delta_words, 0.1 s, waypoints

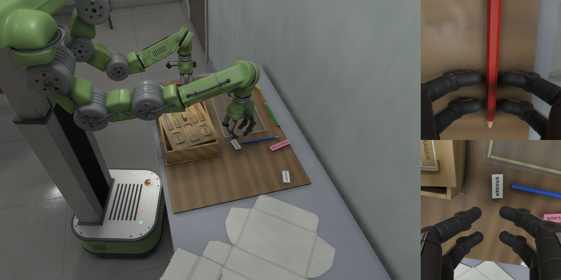R 101 828 786, -1 100 0, 90 0 43, 21, tips 18 -19 146, 18 19 146, -18 19 147, -18 -18 147. L -115 958 1220, 0 100 0, -13 0 99, 22, tips 19 19 130, 18 -19 131, -18 -19 130, -18 19 130. Base. Camera 964, 0 74 67, 100 0 0

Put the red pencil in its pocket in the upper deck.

R right 0 close 1t500500500i500499500m500500500r500500500 L right 0 tipaway 0 close 4t500497500i500503500m500502500r500498500 B500500500
